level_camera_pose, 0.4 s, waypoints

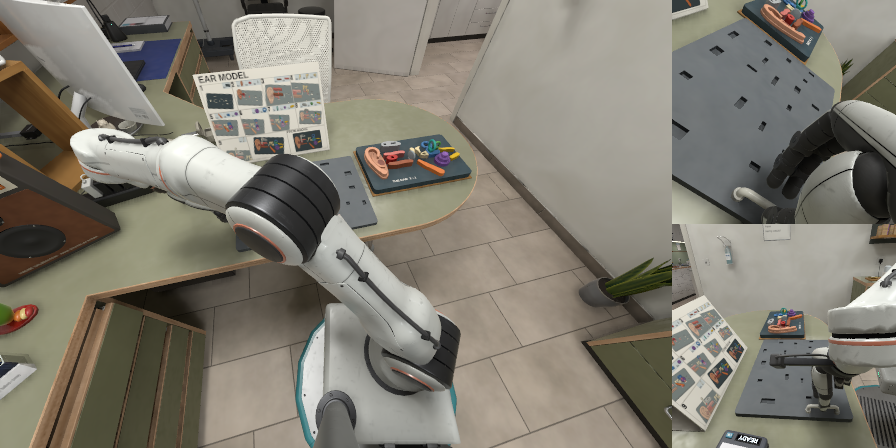R -293 534 390, 0 100 0, 97 0 23, 19, tips 21 46 177, 33 87 178, 9 86 178, -14 57 94, -30 56 85. Camera 601, 0 83 56, 100 0 0
R427633347500600500597500523019t500500500i500500500m500500500r500500500l500500500

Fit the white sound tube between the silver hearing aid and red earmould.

R427638346500600500597500523019i500500499m500499501
